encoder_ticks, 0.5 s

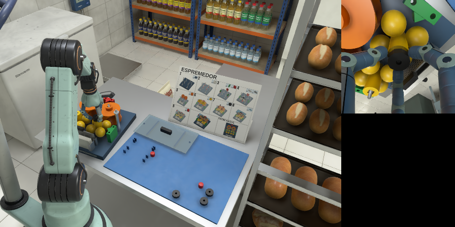R joints -34 19 109 -8 44 -151, 365 253 148, 0 0 -100, -99 -17 0, 36, tips 0 -26 146, 22 13 147, -22 13 147. Torso joints 221. Base. Camera -308 -531 1022, 65 37 -66, 50 -87 1
1664,2262,3283,1959,2553,334,36,0,-26,146,22,13,147,-22,13,147,221,0,0,2048

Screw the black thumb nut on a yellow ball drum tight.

1663,2262,3283,1958,2553,419,12,0,-14,142,6,3,139,-6,3,139,221,0,0,2048
